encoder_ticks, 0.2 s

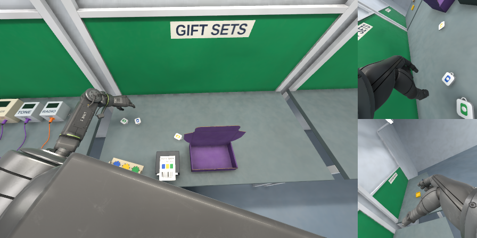R joints 54 122 -36 143 45 -71 162, 395 -466 606, 93 -5 -37, -5 -100 2, 81, tips 13 -10 103, 18 89 104, 3 90 105, -11 90 102, -24 88 86. L joints 0 41 12 83 -103 67 93, 470 432 144, 31 10 -95, -50 86 -7, 34, tips 13 -7 104, 13 -72 106, 5 -37 63, -8 -34 56, -18 -33 50. Torso joints 887. Base. Head 17 57. Camera 118 21 744, 51 16 -84, 29 -96 0
2664,3438,1635,3671,2564,1240,3887,81,13,-10,103,18,89,104,3,90,105,-11,90,102,-24,88,86,2045,2514,2187,2991,878,2806,3112,34,13,-7,104,13,-72,106,5,-37,63,-8,-34,56,-18,-33,50,887,0,0,2048,2241,2701

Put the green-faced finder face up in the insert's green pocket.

2664,3438,1635,3672,2564,1239,3888,81,13,-10,103,18,89,104,3,90,105,-11,90,102,-24,88,86,2063,2512,2205,2884,878,2812,3270,35,13,-7,104,13,-72,106,5,-37,63,-9,-34,56,-18,-33,51,887,0,0,2048,2240,2701
